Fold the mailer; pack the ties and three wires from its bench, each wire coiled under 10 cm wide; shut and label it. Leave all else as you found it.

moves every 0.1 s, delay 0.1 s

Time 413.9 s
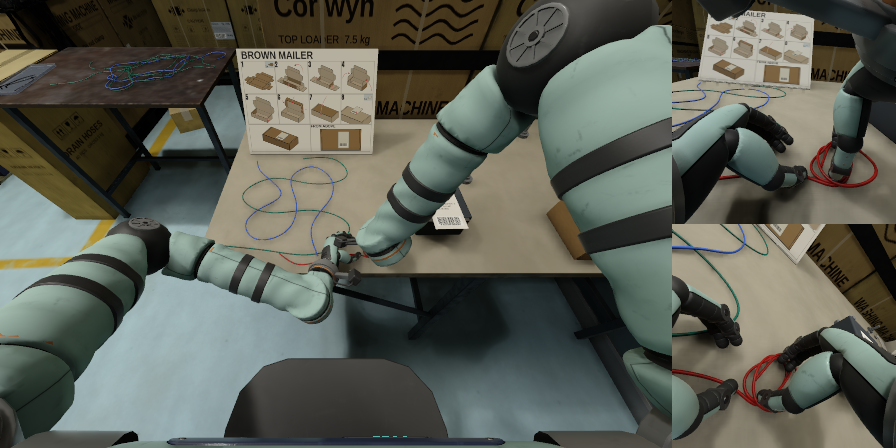C553 R523627330500600500536500593039t516516605i518568605m503567605e544516306 L509627329569560540539516409028t513482604i518441606m503441605e420581300 E500549

R502497499500547500500t498502500i500495500m500495500 Lm500500499
R500493499500547500500t500505499m500498499
R500484499500547500500t502516496i499490498m500495498
R500478500500547500500t501500500i500498500m500498500
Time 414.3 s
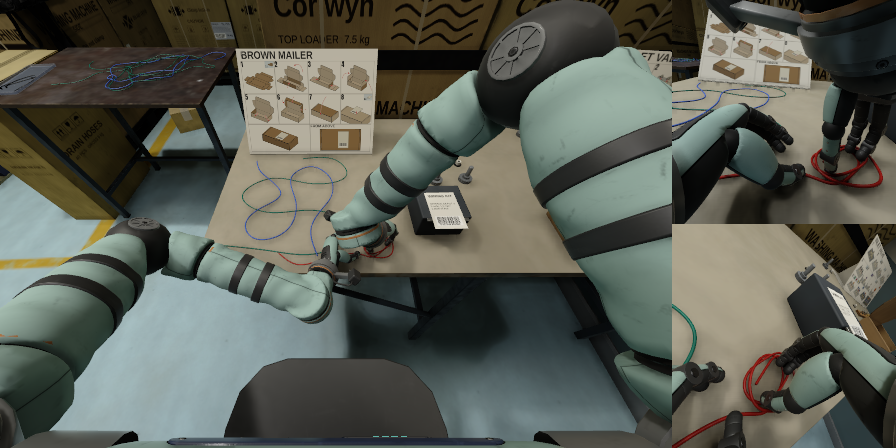C553 R523626330500600500585500553032t512518605i518563605m503562605e541520307 L509627329569560540539516409025t512479604i518441606m503441605e420581300 E500549

R498479502500549500500t500496501
R497482504500552500500 Lt495500500m500500501
R496484505500553500500
R495485506500552500500 Lt495501500
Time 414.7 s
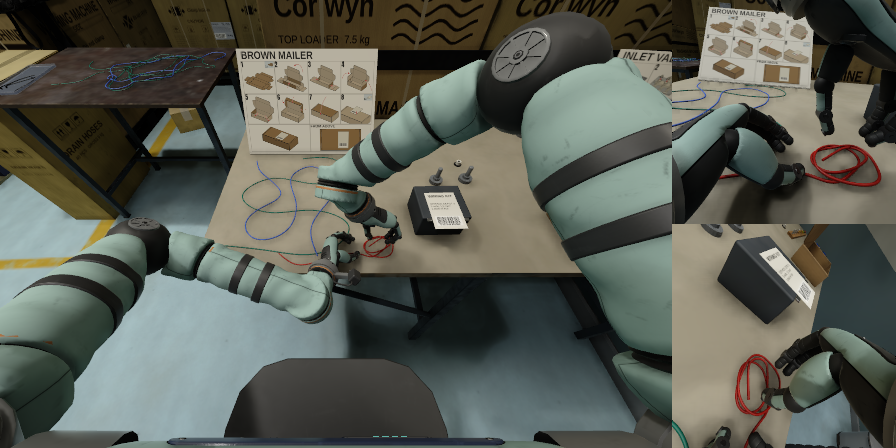C553 R523618331500600500598500481029t513519605i518560605m503561605e543522308 L509627329569560540539516409025t512478604i518441606m503441605e420581300 E500549

R496485506500552500500
R496485505500552500500 Lt495502500
R497487504500552501500 Lm500499501
R498490503501552501500
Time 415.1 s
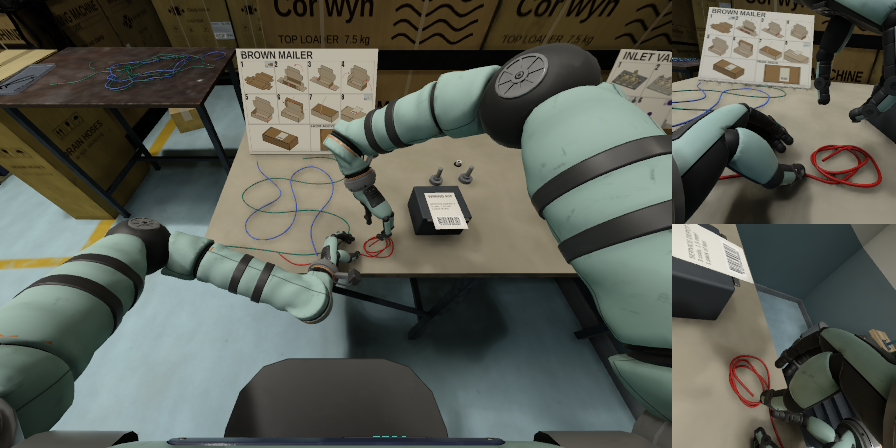C553 R520611334500600500554500416030t513518605i518560605m503560605e548528310 L509627329569560540539516409025t512479604i518441606m504441605e420581300 E500549

R500494501501552500500 Lt495503500m500498500
R501498500500552500500
R501500499500553501500 Lt496503500
R501500498500549501500 Lt496504500
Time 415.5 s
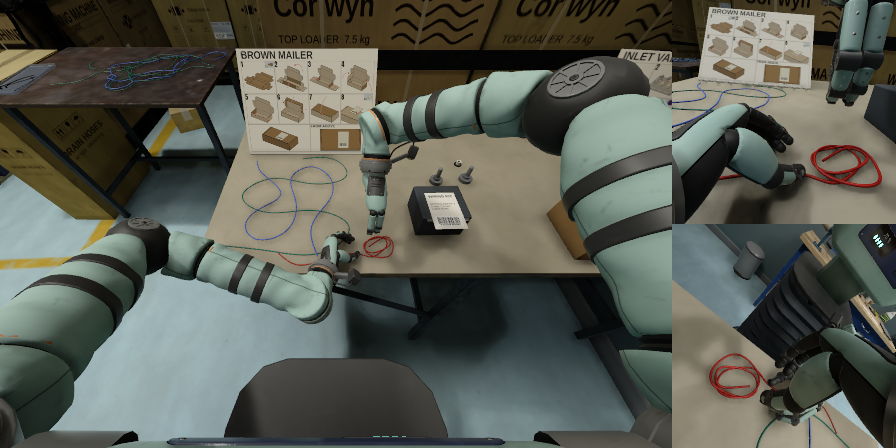C553 R519609335501600500478500402030t513518605i518560605m503560605e562530310 L508627329569560540539516409026t512479604i518441606m504440605e420581300 E500549

R501498498500531501500 Lm500501500
hold
Lt496505500
hold
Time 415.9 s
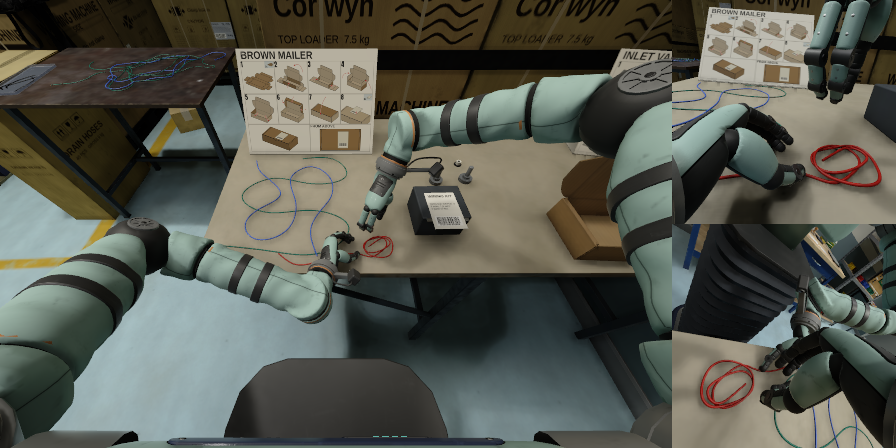C553 R519609335500600500436500424030t513518605i518560605m503560605e575530308 L508627329569560540539516409026t512479604i518441606m504440605e419580300 E500549

R500500499501504500500t500504500i500497500m500497500
R502504498501524500500t500506500i500495500m500495500 Lt496505501
R504508497501545500500t500506500i500494500m500495500e532493488 Lt496505501
R505509496500555501500t500506500i500494500m500495500e532488485 Lm499499500e500502500
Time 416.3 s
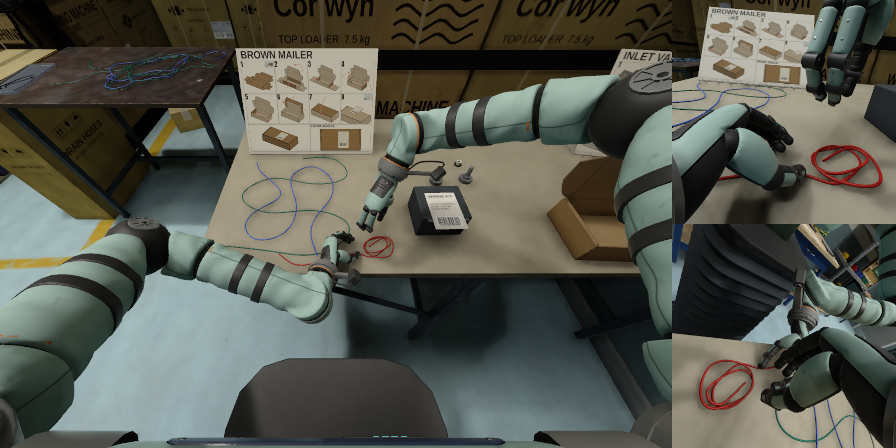C553 R520610334501600500425501434025t513521605i518558605m503558605e579529307 L509627329569560540539516409027t512480604i518441606m504441605e420580300 E500549

R504509495500558501500t500501500i500499500m500499500 Lt496506501
R503509495500558501500t500508498i500494499m500497499
R502509496501557501500t500502500i500498500m500498500
R501509496501557501500t500507498i500495499m500498499 Lt496507500
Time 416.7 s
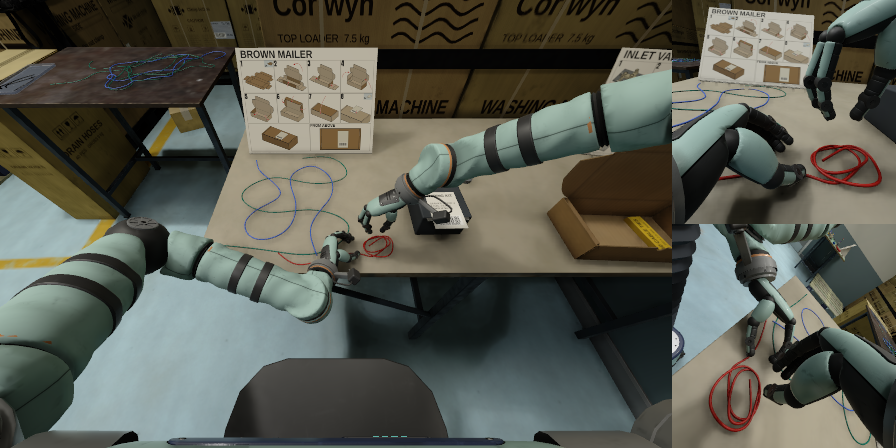C553 R521614333500600499401501514016t513526605i518553605m503554605e587521301 L508627329569560540539516409027t512480604i518441606m503440605e419580300 E500549

R503508497501558501500t501512496i499492497m500496499e458480506
R505508499501558500500t500498500i500501500m500499500e474501508
R507510498501558499500e492523511
R507511495500558499500m500501501e502540513
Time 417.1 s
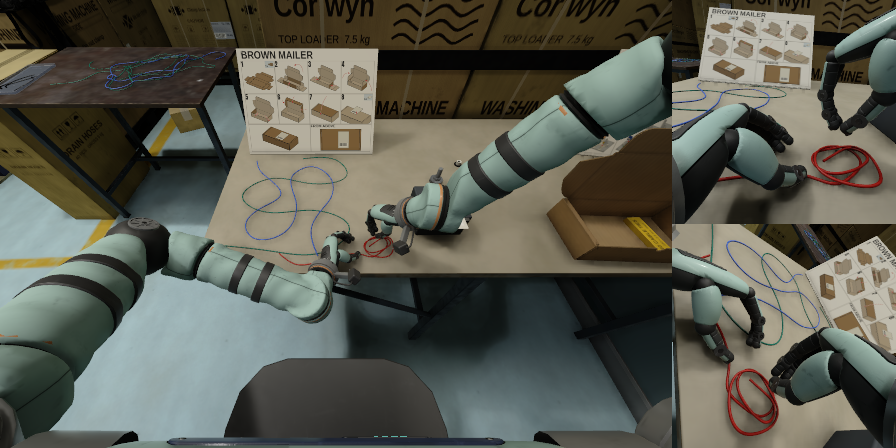C553 R522619333498600500447499585001t513535602i517546604m503551604e574513303 L509628329569560541539516409028t513481604i518441606m503440605e420581300 E500549

R506510494500555499500e503546513
R503506496500538498500e496533509
R501501498500521498500e491512505 Lt496506501
R500499498500513499500 Lm500500501
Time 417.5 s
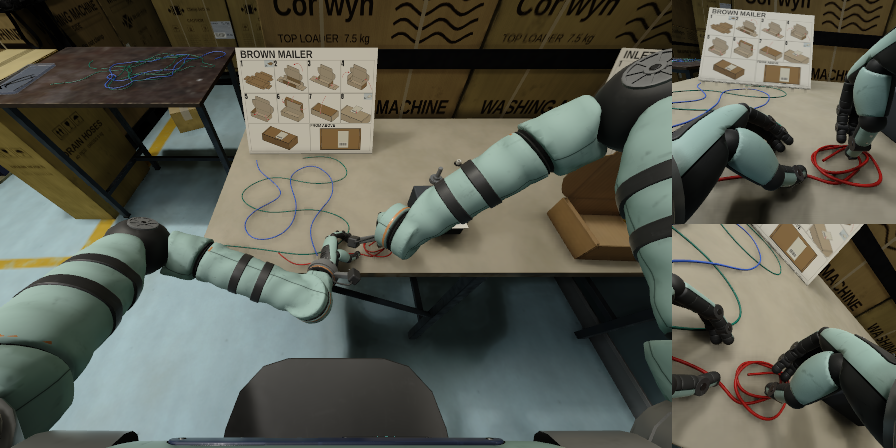C553 R525623331499600500519500598012t513527604i518552605m503552605e574528308 L508628329569560540539516409028t513481604i518441606m503440605e420581300 E500549

R500500498500512500500
R500498499500511500500 Lm500501500
R500499499500511500500
R500499500501512500500
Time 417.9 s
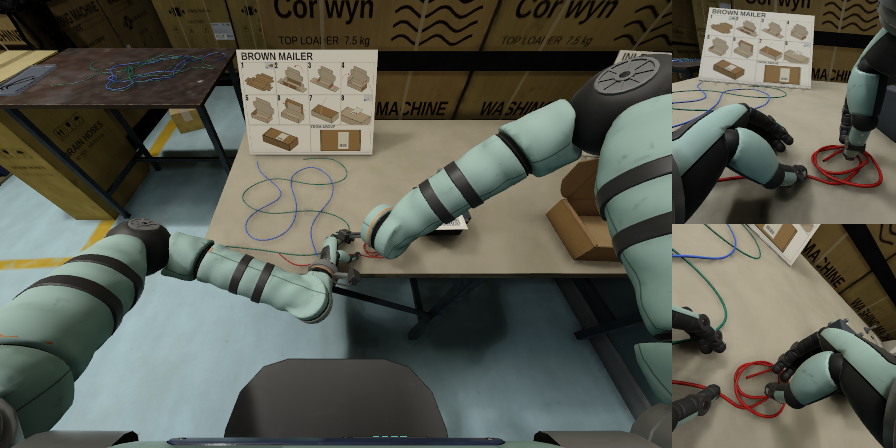C553 R525624331500600500537500593012t513527604i518552605m503552605e570529309 L508628329569560541539516409028t513481605i518441606m503440606e420581300 E500549

R499499499500512500500
R494501496500511500500e515537503
R499502498500509500500e540571498
R507509503500506500500e532560494
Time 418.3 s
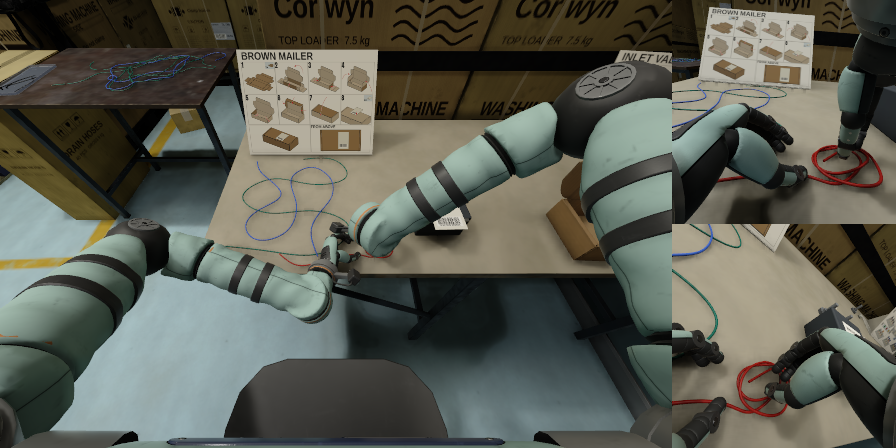C553 R523624331500600500553500585012t513527604i518552605m503552605e570535310 L509627329569560540539516409028t513482605i518441606m503440605e420581300 E500549

R506513502501493500500t500495500i500505500m500505500 Lt495505500
R500509498501469500500t500489500i500511500m500511500 Lm500501500
R499502497500450500500t500486500i500514500m500513500
R500500498500443500500t499486500i500514500m500511500e543494481
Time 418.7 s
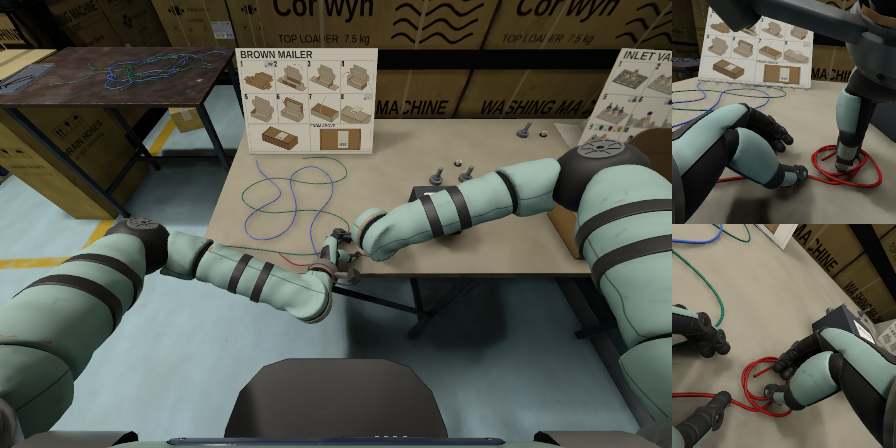C553 R524628331500600500539500592019t513524604i518555605m503556605e582551307 L508627329569560540539516409028t513482605i518441606m503440605e420580300 E500549

R501500498501442501500t498487500i500513500
R500500498500441501500t497486500i500512500m500505500e529479484 Lt495504500
R500500497499441500500t496485501m500505501
R499501497499441500500t494484501i501508501e490459504 Lt494501499
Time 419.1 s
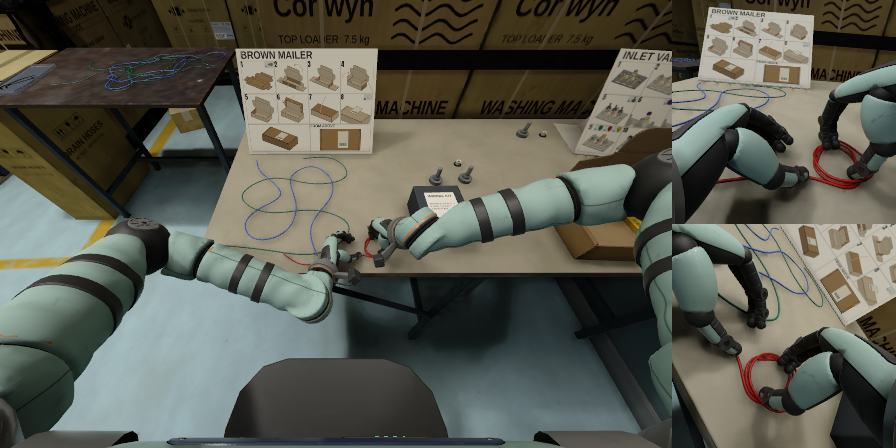C553 R524628331501600500456500590034t517519603i517566604m503564605e597546300 L508627329569560540539516409030t514484605i518441606m504441605e420581300 E500549

R498501497499441501500t493483501m501504501 Lt494500499
R500501499500441501500t492482500m501504500e430445523 Lt494498499
R502499501500442501500t491482500i503503501e433467518 Lt495499500i500501500
R504499499499441499500t490481499i502502500m500504500e455496513 Lt498493499i500504499m500502499e499502500
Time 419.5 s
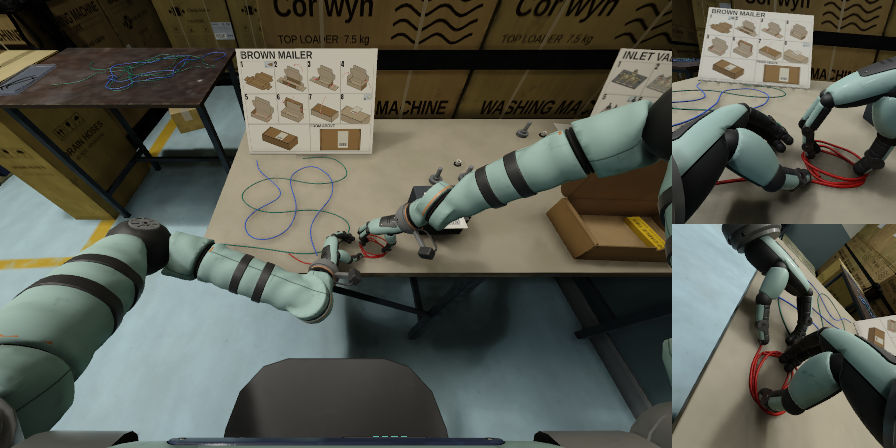C553 R522628331499600501403498524039t517517604i517570605m504566605e583525305 L509627329569560540539516409033t514487605i518441606m504441605e420581300 E500549

R504500497499441498500t494485500i502504500e473515510 Lt499487498i500507498m500503499
R504500497500441498500t499500500i501497500m500499500e486527509 L502500500t498483497i500509498m500504499
R503500498500442498500t502512498i501492499m500495499e486533509 L503500500
R503500500500442498500t503521495i500486498m500493499 Lt498503501i500493501m499498501
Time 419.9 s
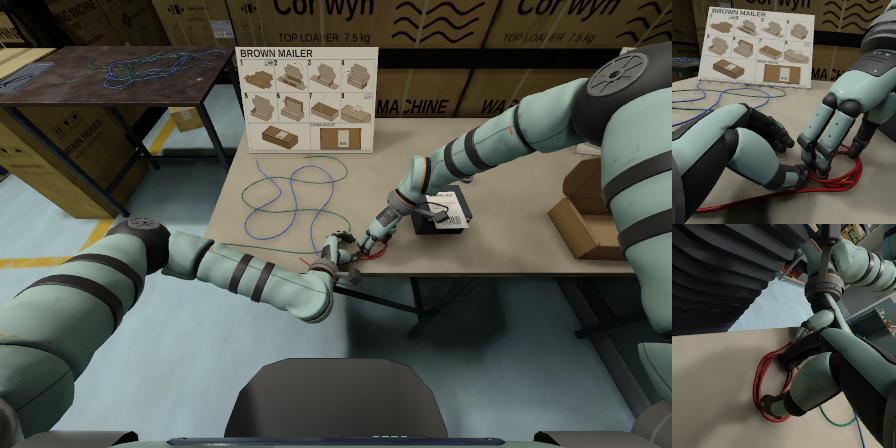C553 R523627329498600501420499440041t511514604i517569605m504567605e571528309 L509627329569560541539516409021t514478604i518447604m504442604e420581300 E500549

R501500499500442498500t503518496m500492499e465520506 Lt499508502m499496502
R500500499500442498500t500488502i500502501m500504501 L500500499
R500499500500443498500i501509502m499508502 Lm499495502
R500499500500442499500i501511501m499510502e466502499
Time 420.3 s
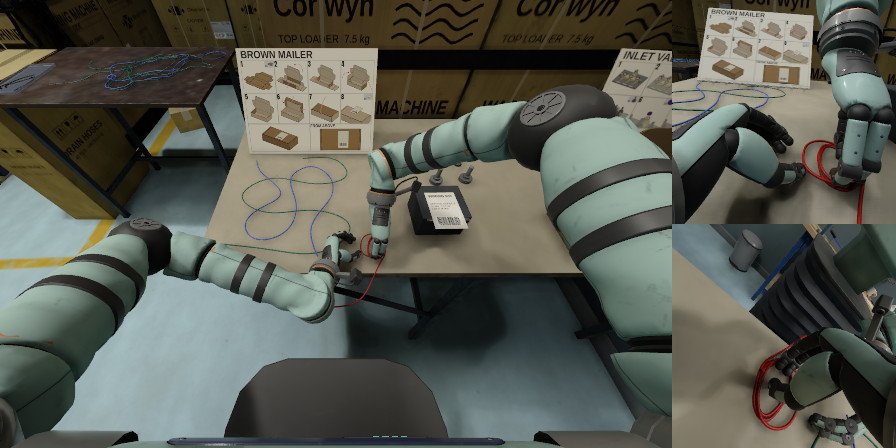C553 R523628330499600500494500400017t514530601i517559604m504560604e558537311 L509627329569560541539517409024t513479604i518441605m504442605e421581300 E500549

R501500499501442499500i501508500m499507501 Lt499503500
R501500499501442499500i501506500 Lm499496501
R501500500500442499500t499494500 Lm498496501
R501499501500442499500t499493500 Lm498496501
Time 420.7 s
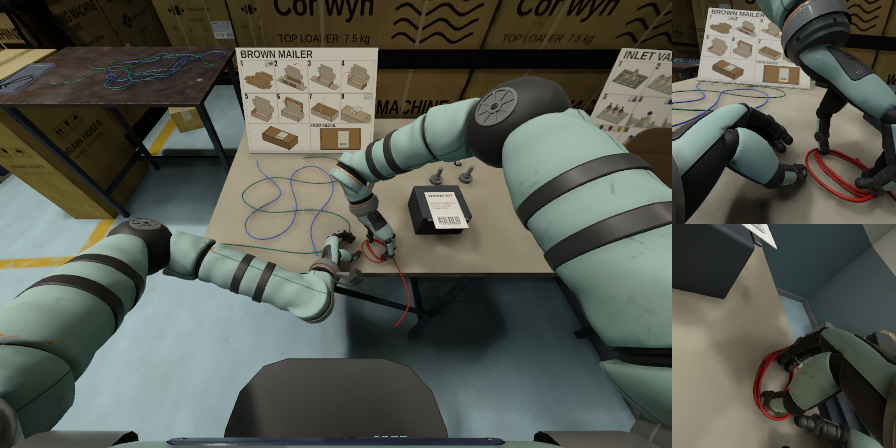C553 R523627330499600500572501431038t513517604i517567605m503567606e545534310 L509627329569560541539517409027t513480604i518440605m504441605e420581300 E500549

R500499500500442499500t499491500i501503500 Lm499496501
R500500499500442499500t499490501 Lm499496501
R500499500500443500500t499489501i502502500e498482495
R500499500500443500500t499489501m500502500
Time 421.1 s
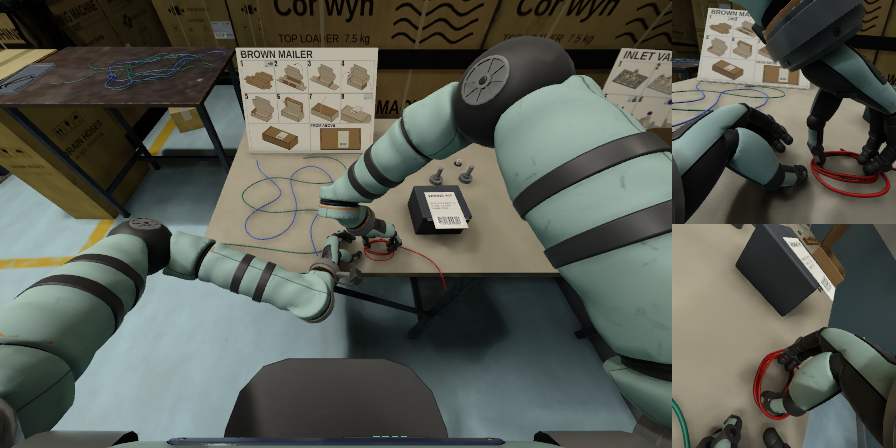C553 R524627330500600500599500512039t514517604i517568605m503568606e538524307 L509627329569560541539517409028t513481604i518440605m503440605e421581300 E500549

R501500499500443500500t498489500e510486498 Lt498501500
R500500498500443500500t498489500i501503500e516489500
R500500498500452500500t497488500i501503500m499503500
R501500498500475500500
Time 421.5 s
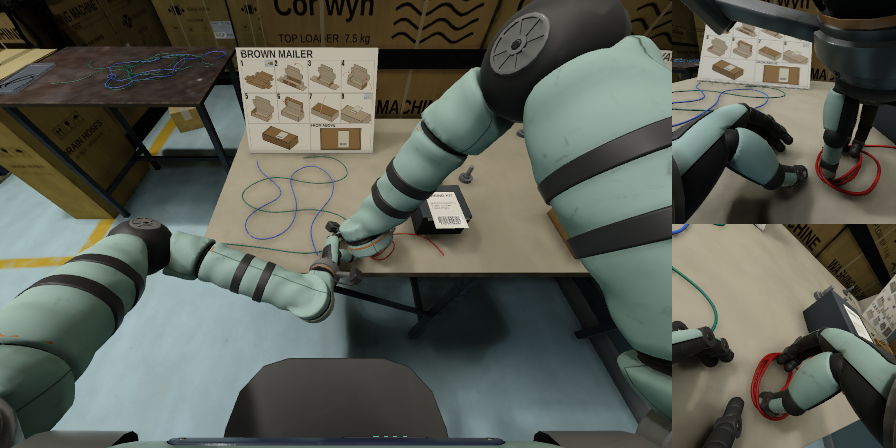C553 R523627330500600500554500584039t514515604i518567605m504566605e542517306 L509627329569560541539517409029t513481604i518440605m503440605e421581300 E500549

R501500499501493501500t497488500
Rt497488500
R501500500500501500500t497487500 Lm500498501
Rm499504501 Lt498500500
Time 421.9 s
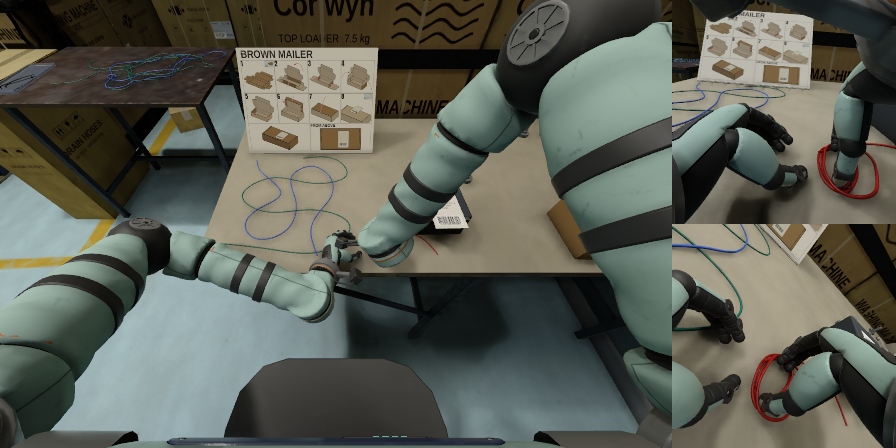C553 R523627330500600500533500594039t513514604i518566605m504566605e543516306 L509627329569560541539517409029t513482604i518440605m503440605e420581300 E500549

hold
R501500501501509500500t499499500i500497500m499498500
R501500501501529500500t500503500i500496500m500496500 Lt497500500
R501498501501544500500t501504500i500496500m500495500 Lm499499501
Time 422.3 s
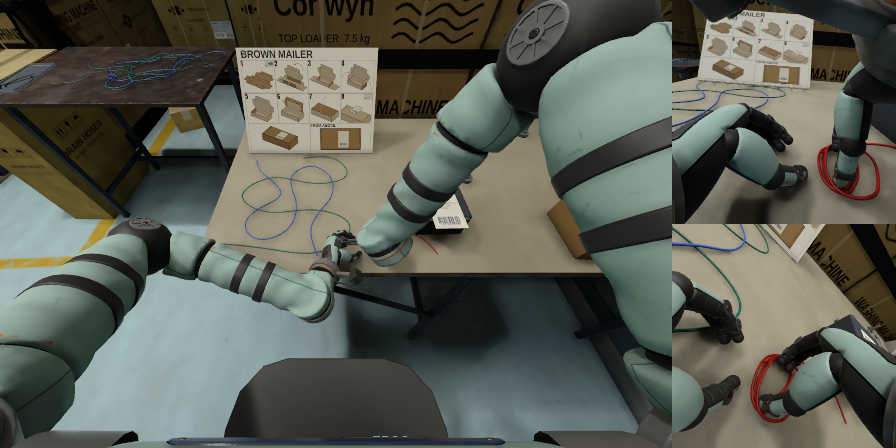C553 R523627330500600500538500593040t512513605i518565605m504565605e543516306 L509627329569560541539516409029t513481604i518440605m503439605e420581300 E500549

R501495501501548500500t502505500
R500490500500548500500t502508499i500495500
R500482499500547500500t502518496i499488498m500494499
R500477500500548500500t502523493i499484496m500492498
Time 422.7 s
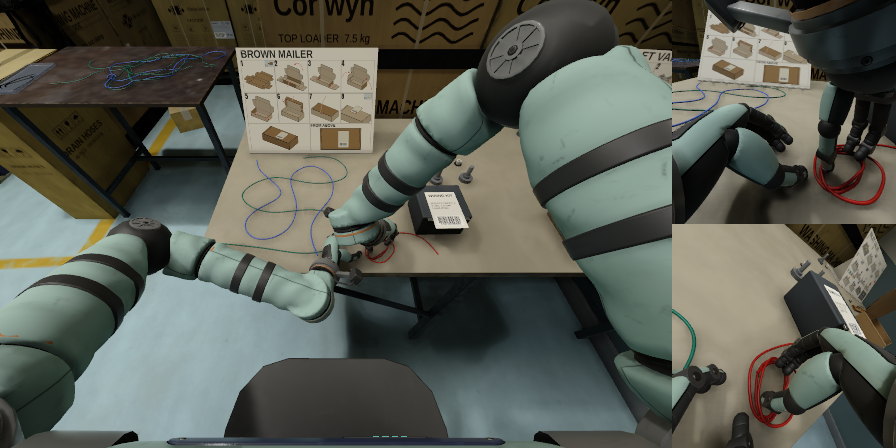C553 R524625330500600500587500549030t513518604i518560605m504561605e541520306 L509627329569560541539516409029t513482605i518440605m503440605e421581300 E500549

R498479502500551500500t499496501i500504500m500501500
R497483505500553500500 Lt497499500m500499501
R496485506500553500500
R495485505500553501500i500504501
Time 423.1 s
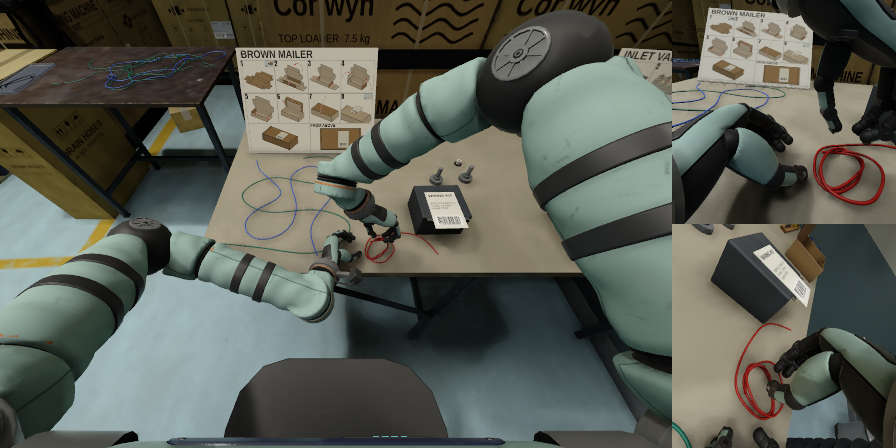C553 R522617331500600500597500475020t513525603i517556604m504559605e542522308 L509627329569560541539517409029t513481605i518440605m503440606e420581300 E500549

R496485505500553501500
R497486505500552500500 Lm499500500
R498488504500552500500
R499491503500553501500 Lt496499499
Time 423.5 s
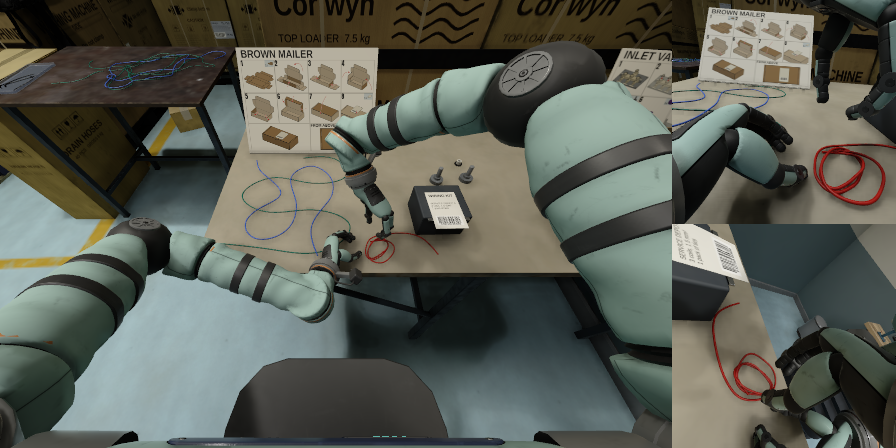C553 R520611334500600500550500413029t512519605i518561605m504561605e548527310 L509627329569560541539516409028t513481605i518440605m504440606e420581300 E500549

R500495501500552501500
R501498499500552500500
R501500499501553500500
R501499499501545501500
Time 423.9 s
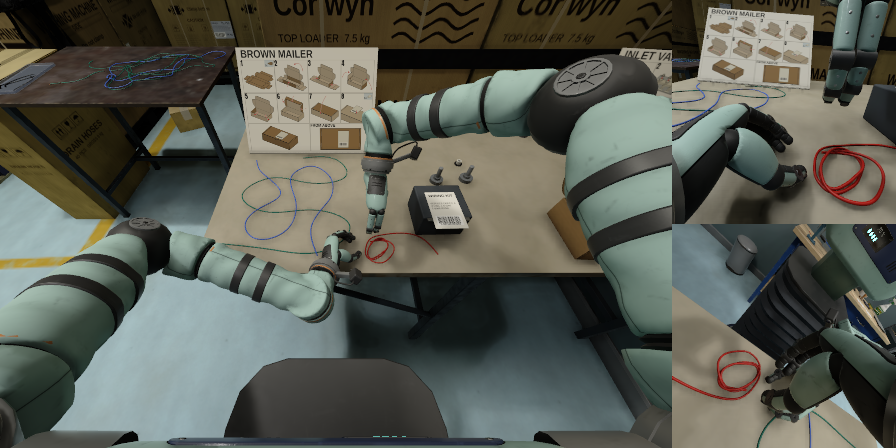C553 R519608334501600500473500404029t512519605i518561605m504561605e564530310 L509627329569560541539516409028t513481604i518440605m503440605e420581300 E500549

R501498498500525502500
Lt497500500
Lm500501500
hold
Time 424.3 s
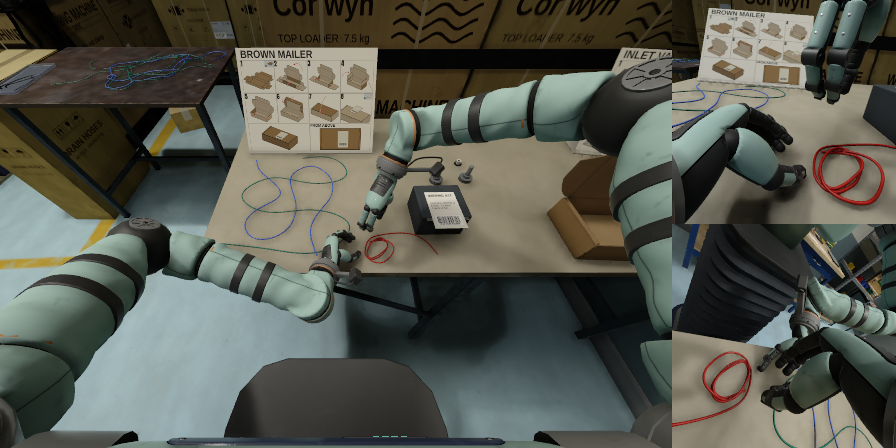C553 R519608334500600500435500424029t512519605i518561605m504561605e575529308 L509627329569560541539517409028t512480604i518440605m503440605e420581300 E500549

R500501499500508500500t501505500i500496500m500496500
R501506497500530500500t501506500i500495500
R502509495501548500500i500495500m500496500e533492487
R503509494501554500500t500504500i500495500m500496500e529485486
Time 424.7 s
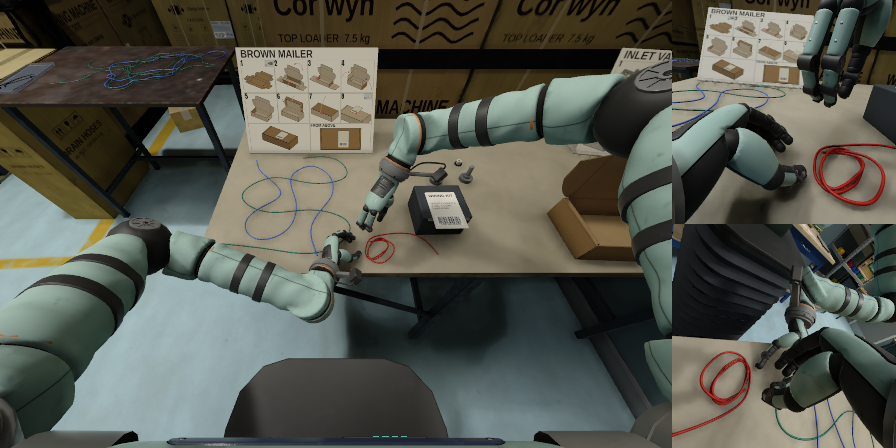C553 R520610334500600500421500438023t513522605i518558605m504558605e580529306 L509627329569560540539516409028t513481604i518440605m503440605e421581300 E500549

R503508494500555501500t500501500i500499500m499500500e516479487
R501509494500556501500t501509497i500494498m500497499e499473492
R500509494500556501500t500501500i500499500m500497500 Lt498501501
R500508494500556501500t500507498i500495499m500497500
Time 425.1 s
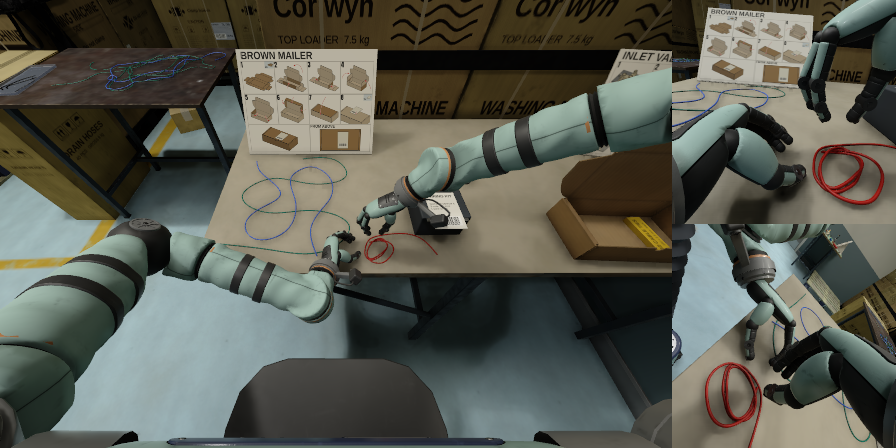C553 R520615332500600500401501516016t513526604i518553605m503555605e586520302 L509627329569560540539517409027t512480604i518440605m503440605e420581300 E500549

R502508496501556500500t501512496i500492498m500496499e461483506 Lm500501499
R503509497502556499500t499497501i500501501m500500501e477506509 Lt497502500m500501499
R504510495501556499500i500504501m500500501e496526511 Lt497502500
R505511494500555499500t499491503m500501501e504541514
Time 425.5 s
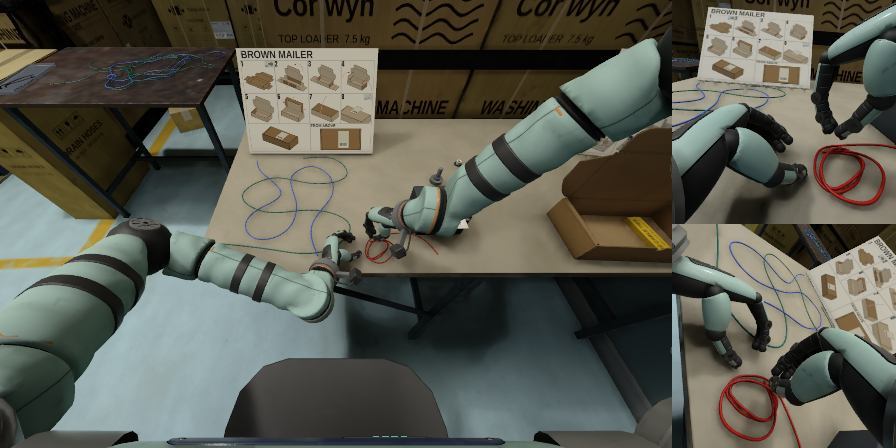C553 R521619331498600500447499585002t514535602i518547604m504551604e574514304 L509627329569560540539516409027t513480605i518440605m503441605e421581300 E500549

R504509494500555499500e501548513
R502503496500555499500 Lt496503500m500501501
R500505497500546499500 Lm500500501
R498511498501525499500
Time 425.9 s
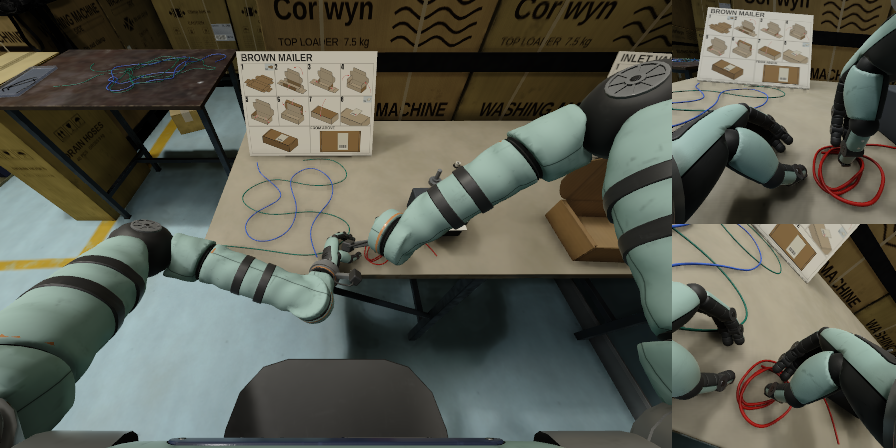C553 R523624330499600500528501596014t513526605i518553605m504552605e571530309 L509629330569560540539516409027t513480605i518440605m504441605e420581300 E500549

R499513499501499499500t500496500i500504500m500504500e499517503 Lt496504500
R501508500500471499500t500490500i500509500m500510500e525512498
R502502499500451500500t500486500i500513500m500513500e541503492 Lm499499500
R501499499500444500500t500487500i500512500m500511500
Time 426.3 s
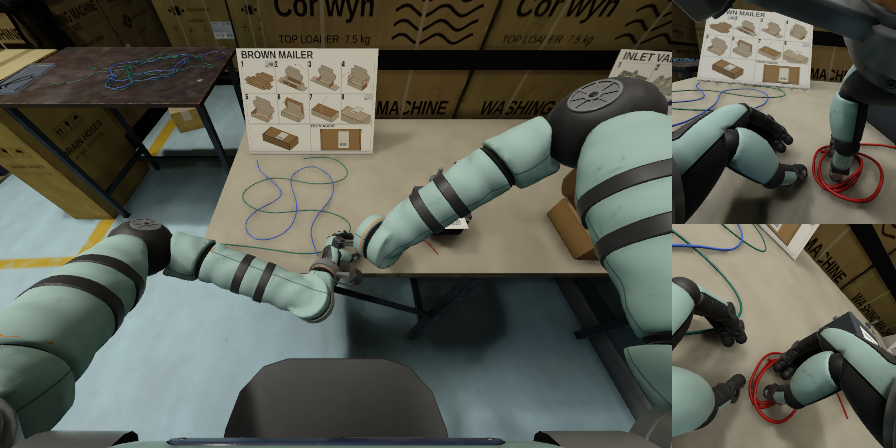C553 R523627329500600500530500595020t513523605i518556605m504556605e571534310 L509627329569560540539516409027t513481605i518440605m504441605e421581300 E500549

R501499499500443500500t499487499i500511500e540494485
R500499499500442500500t499488499i501510500m500506500e527488487
R501500499500442501500t498488499m500506500
R501500500500442501500t498488500i501507500
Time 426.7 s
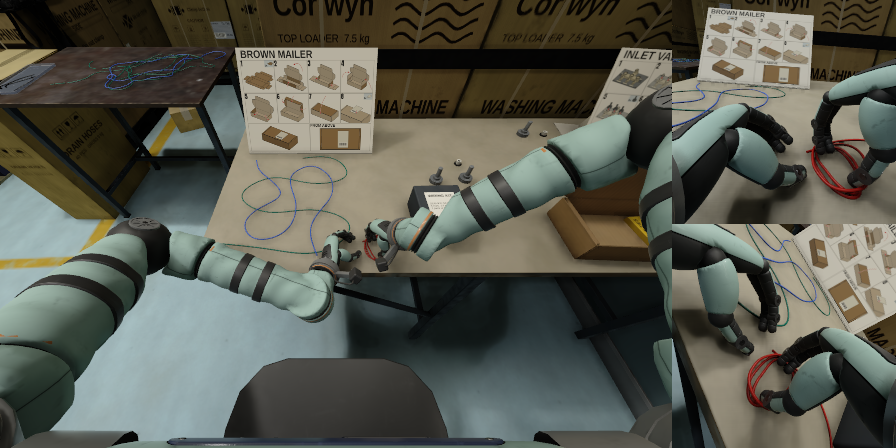C553 R522627329501600500449500586036t514516604i517566605m503564605e586530304 L509627329569560541539516409027t513480604i518440605m503440605e420581300 E500549

R501499500500442500500t498488501m500506501 Lt496504500
R501499499499442500500t498487501i501505501
R501500500499443499500t498487501m500506501e481506509 Lt496504500e501501499
R502500500499443499500t498487501 Lt496504500
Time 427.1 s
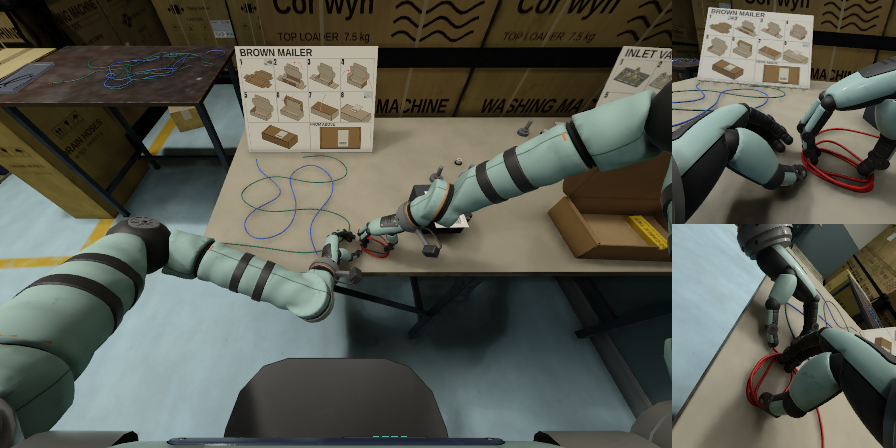C553 R523627329499600501401499516039t513514604i518567605m504565605e585526304 L509626329569560541539516409027t513481604i518440605m503440605e420580300 E500549

R502500500499443499500
R501500500500443499500t499487500m499506501
R501500500500442499500t498487500m499507501
R500500500499442499500 Lt497504500
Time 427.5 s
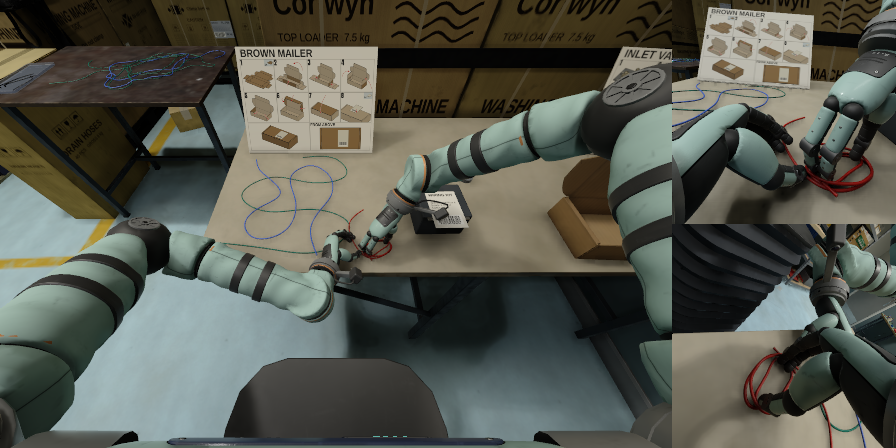C553 R523627329499600501423500436040t513513605i517567605m504565605e574531309 L509627329569560541539516409028t513481604i518440605m503440605e420581300 E500549

R500500500499443499500t498486499
R499500500500443499500e459511503 Lm500499501
R499500499500443499500i501504500 Lt499500500m500500501
R499500499500443499500t499494500i501500500m499503501 Lt500495500i500503500m500501500
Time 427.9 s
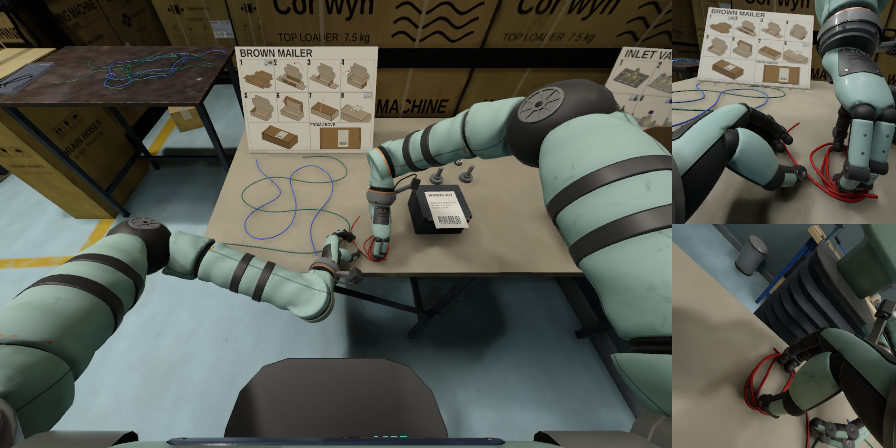C553 R524627330499600500498500400041t513513604i517567605m504566605e557536311 L509627329569560541539516409028t513481604i518440605m503441605e420581300 E500549

R499500499500442499500t501504500i500496500m500499500 Lt501490498i500506499m500503499
R500500500501442499500t501511499i500492499m500497500
R501500500501443499500t501512499i500491499m500496500 Lt500498500i500501500m500502500
R500499499500443499500t500508499m500496500 Lt499507501i500495501m499499500
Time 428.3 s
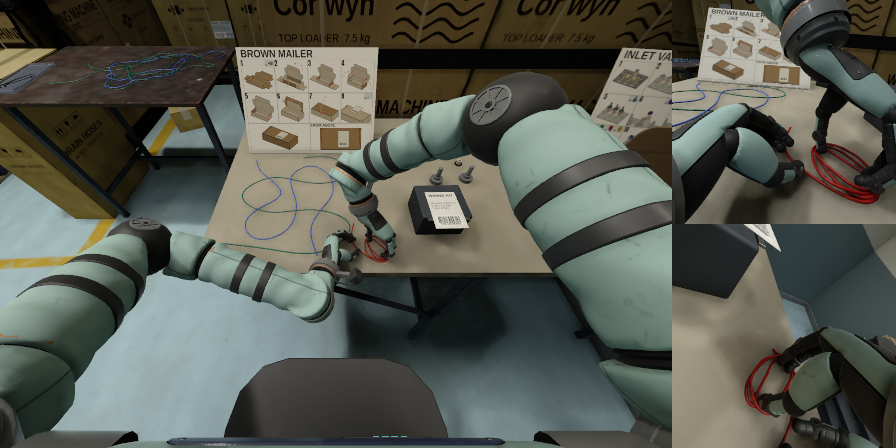C553 R524627330499600500574501433036t513515604i517565605m504564605e543532310 L509627329569560541539517409018t514474603i518445604m504441605e421581300 E500549

R500499500500442499500t499492501i501505501m500505501e492484495 Lt499508502i500495501
R500499500501442499500i501508501m500508501
R500499500501444500500t499489501i501510501m500509501 Lm499499501
R500499499500444500500t499490501i501507500m500508501 Lt499502500
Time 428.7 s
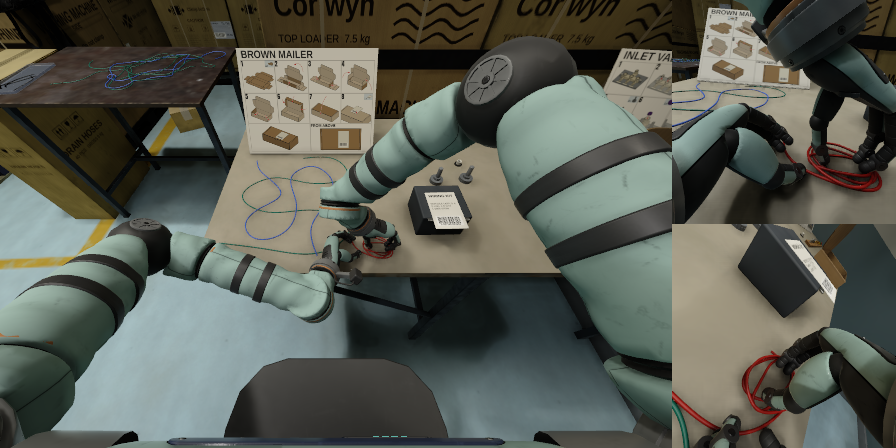C553 R524628330500600500599500514031t513519604i517564605m504563605e538524307 L509627329569560541539517409026t513479604i518441605m504441605e421581300 E500549

R500499498500444500500t499489501e510486498 Lt499502500
R500499498500444500500t499488500m500507500 Lt499502500
R501500499500453500500t499488500 Lt499502500
R501500498500475500500t498487500
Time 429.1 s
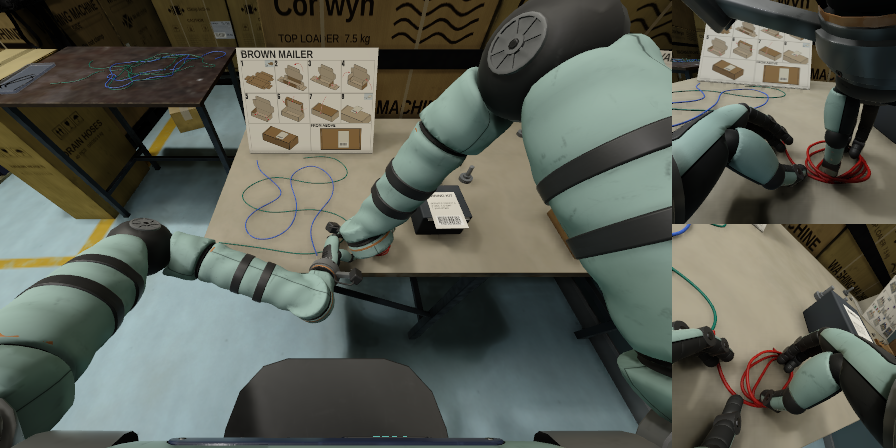C553 R523627330500600500554500584036t514518604i518567605m504565605e540516305 L509627329569560541539517409027t513480604i518441605m504441605e421581300 E500549

Rt498486500m499507501
Rt498485500
Rt499484500
R501500501500508500500t499498501i500497500m500499501
